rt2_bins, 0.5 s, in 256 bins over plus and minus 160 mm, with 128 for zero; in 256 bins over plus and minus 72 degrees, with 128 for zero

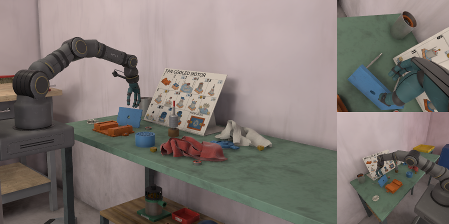R 620 123 105, -33 -9 -94, 91 25 -34, 40, tips 13 13 104, 20 65 105, 5 66 105. Base. Camera -582 -1427 463, 67 72 -20, 73 -68 1

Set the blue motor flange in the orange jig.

0 126 127 121 128 128 128 129 128 128 128 128 128 128 128 128 128 128 128 128
